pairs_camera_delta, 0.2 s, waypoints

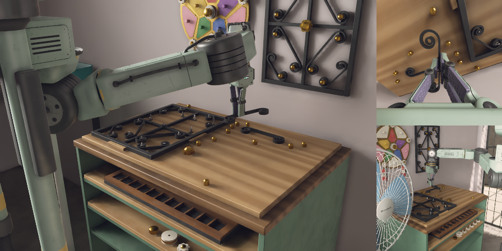R 168 -48 1175, 7 91 40, -40 -34 85, 4. Base. Camera 477, -2 -93 -36

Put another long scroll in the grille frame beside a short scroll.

position x=-49 y=-5 z=+16 rotation rx=-1.9 ry=-17.9 rz=-6.3 grip=-4
